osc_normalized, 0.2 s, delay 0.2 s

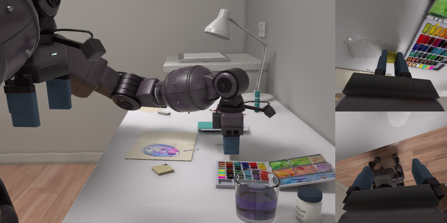R 586 -174 879, 0 0 -100, 0 -100 0, 94. L 888 193 683, 1 0 -100, 5 -100 0, 21. Camera 863 -645 1005, -16 95 -26, 99 16 -3

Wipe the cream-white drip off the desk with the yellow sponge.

[0.000, 0.000, 0.000, 0.000, 0.000, 0.000, -1.00, -0.062, 0.160, 0.003, 0.000, 0.000, 0.000, 0.55]
